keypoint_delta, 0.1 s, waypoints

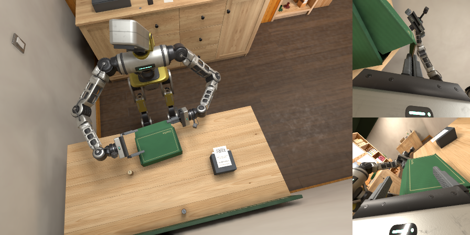R -241 960 316, 92 12 36, 28 45 -85, 109. L -82 999 444, -94 -2 -34, -13 -91 40, 2. Base. Camera 1132, -4 90 43, 100 4 0

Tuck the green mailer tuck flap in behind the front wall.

R500501501499507500500497496 L502497494499504499499494500
